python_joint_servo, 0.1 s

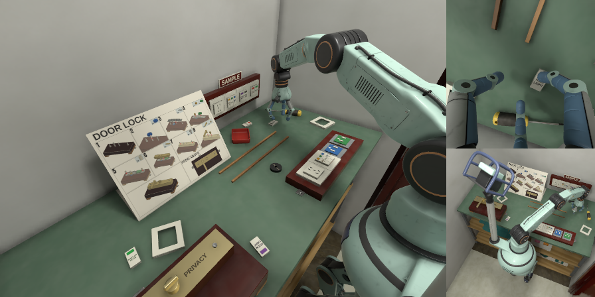R joints 25 59 48 0 74 -22, 568 -290 56, -13 0 -99, 99 -6 -13, 65, tips 0 -40 146, 35 21 146, -35 20 146. Torso joints 288. Base. Camera 27 482 547, 65 -47 -60, -63 -78 -6
arm.servo_j([0.441, 1.024, 0.846, 0.000, 1.284, -0.379])
arm.gripper.move(0.065)
arm.move_thumb(0.000, -0.040, 0.146)
arm.move_index(0.035, 0.021, 0.146)
arm.move_middle(-0.035, 0.020, 0.146)
torso.move(0.288)
base.move(0.000, 0.000, 0.000)

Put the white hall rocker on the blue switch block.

arm.servo_j([0.418, 1.101, 0.731, -0.013, 1.316, -0.457])
arm.gripper.move(0.066)
arm.move_thumb(0.000, -0.041, 0.146)
arm.move_middle(-0.036, 0.021, 0.146)
